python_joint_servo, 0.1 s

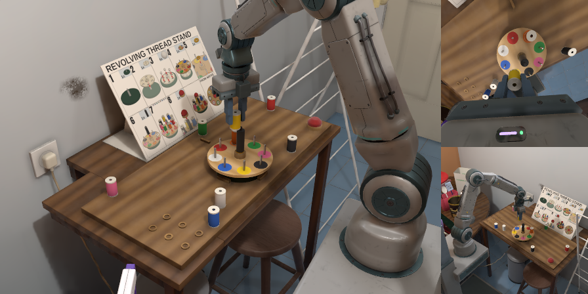R joints -4 21 -30 108 12 53 -2, 490 -165 977, 0 -1 -100, -51 -86 1, 26. Torso joints 487. Camera -14 781 1580, 42 -73 -54, -86 -50 0
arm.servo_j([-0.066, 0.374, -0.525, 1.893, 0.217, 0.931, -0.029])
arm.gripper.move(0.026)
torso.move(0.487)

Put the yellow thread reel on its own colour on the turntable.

arm.servo_j([-0.081, 0.325, -0.509, 2.031, 0.203, 0.840, -0.074])
arm.gripper.move(0.000)
